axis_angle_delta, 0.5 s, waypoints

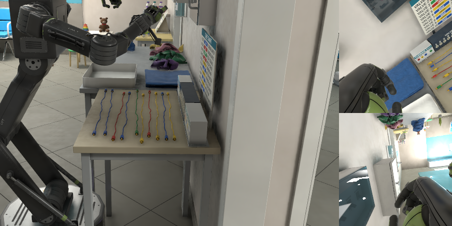R 551 89 461, 69 45 57, -27 89 -37, 6, tips 18 32 106, 18 62 108, 6 43 75, -10 40 66, -21 39 60. L 283 360 426, 0 0 -100, -100 0 0, 5, tips 18 -32 106, 18 -62 108, 6 -43 75, -10 -40 66, -21 -39 60. Base. Camera 469 -1667 597, 6 94 -34, 100 -5 3

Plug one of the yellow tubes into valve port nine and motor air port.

right position: 10.4 -18.5 -15.1; rotation: 0.52 0.71 -0.48 69.7; gripper: 0.6; thumb: 0.0 0.0 0.0; index: 0.0 0.0 0.0; middle: 0.0 0.0 0.0; ring: 0.0 0.0 0.0; little: 0.0 0.0 0.0
left position: 0.0 0.0 0.0; gripper: 0.6; thumb: 0.0 0.0 0.0; index: 0.0 0.0 0.0; middle: 0.0 0.0 0.0; ring: 0.0 0.0 0.0; little: 0.0 0.0 0.0
base: 0.0 0.0 0.0
